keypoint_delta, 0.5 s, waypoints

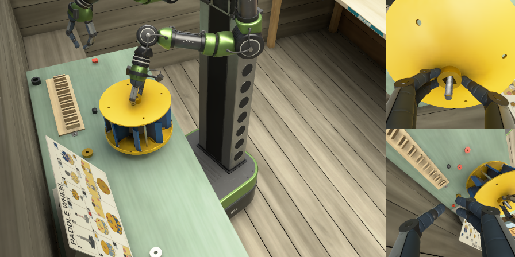R -417 897 1324, -6 94 -33, 98 0 -18, 19, tips 0 -18 146, 12 18 147, -12 18 147. L -215 1010 1156, -21 98 6, -15 3 -99, 35, tips 0 26 145, 12 -26 146, -12 -26 147. Base. Camera 1230, 0 71 70, 100 1 0

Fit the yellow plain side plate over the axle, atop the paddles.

R500500500504500500495500502t500500500i500500500m500500500 L499511501502500516498501486t500478492i500517495m500521493 B500500500
